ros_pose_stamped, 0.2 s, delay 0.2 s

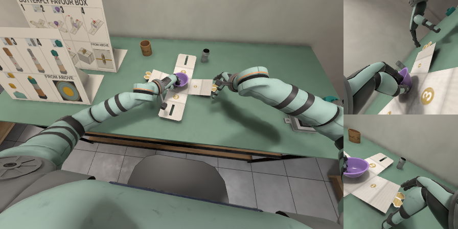R 519 -119 55, 3 32 -95, 99 -10 0, 81, tips 13 -10 103, 18 89 104, 3 90 105. L 527 56 31, 41 -29 -86, -71 49 -50, 0, tips 14 -31 105, 17 -46 105, 3 -42 106. Base. Camera 155 11 495, 41 9 -91, 15 -99 -3
right_pose: {position: {x: 0.5186, y: -0.1194, z: 0.0546}, orientation: {x: -0.733, y: -0.660, z: -0.121, w: 0.109}}
right_gripper: {position: 0.0806}
right_thumb: {thumb_x: 0.0125, thumb_y: -0.0104, thumb_z: 0.1032}
right_index: {index_x: 0.0176, index_y: 0.0893, index_z: 0.1041}
right_middle: {middle_x: 0.0032, middle_y: 0.0898, middle_z: 0.1052}
left_pose: {position: {x: 0.5269, y: 0.0560, z: 0.0307}, orientation: {x: -0.450, y: 0.854, z: -0.232, w: 0.120}}
left_gripper: {position: 0.0000}
left_thumb: {thumb_x: 0.0138, thumb_y: -0.0314, thumb_z: 0.1049}
left_index: {index_x: 0.0171, index_y: -0.0459, index_z: 0.1052}
left_middle: {middle_x: 0.0030, middle_y: -0.0421, middle_z: 0.1057}
base: {forward: 0.0000, left: 0.0000, turn_left: 0.000}

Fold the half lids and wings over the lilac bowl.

right_pose: {position: {x: 0.5186, y: -0.1193, z: 0.0547}, orientation: {x: -0.733, y: -0.660, z: -0.120, w: 0.109}}
right_thumb: {thumb_x: 0.0124, thumb_y: -0.0106, thumb_z: 0.1035}
right_index: {index_x: 0.0181, index_y: 0.0889, index_z: 0.1039}
right_middle: {middle_x: 0.0032, middle_y: 0.0897, middle_z: 0.1057}
left_pose: {position: {x: 0.5269, y: 0.0557, z: 0.0302}, orientation: {x: -0.450, y: 0.854, z: -0.232, w: 0.120}}
left_gripper: {position: 0.0230}
left_thumb: {thumb_x: 0.0127, thumb_y: -0.0186, thumb_z: 0.1048}
left_index: {index_x: 0.0171, index_y: -0.0602, index_z: 0.1060}
left_middle: {middle_x: 0.0030, middle_y: -0.0568, middle_z: 0.1051}
base: {forward: 0.0000, left: -0.0001, turn_left: 0.000}
